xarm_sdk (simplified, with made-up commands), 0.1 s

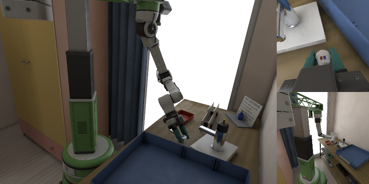R 502 -414 43, 37 -59 -72, -85 -52 0, 41. Base. Camera 129 -1162 582, 14 93 -34, 99 -13 5
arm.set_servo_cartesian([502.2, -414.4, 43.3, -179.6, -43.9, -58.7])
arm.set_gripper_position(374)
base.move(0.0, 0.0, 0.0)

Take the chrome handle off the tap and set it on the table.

arm.set_servo_cartesian([501.0, -413.4, 24.0, -179.7, -43.7, -58.7])
arm.set_gripper_position(284)
base.move(0.0, -0.1, 0.0)
